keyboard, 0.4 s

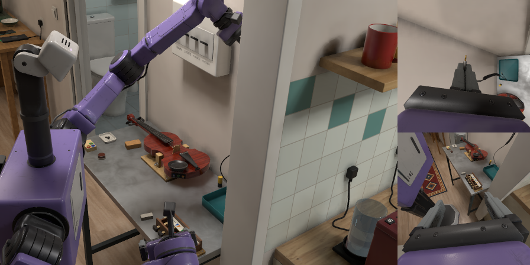R -44 755 817, -15 54 83, 95 -16 28, 94. L 195 470 1354, 74 67 -3, -65 71 -26, 7. Base. Camera 1123, 2 49 87, 100 -5 0

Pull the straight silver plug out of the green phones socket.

L> r1 x7
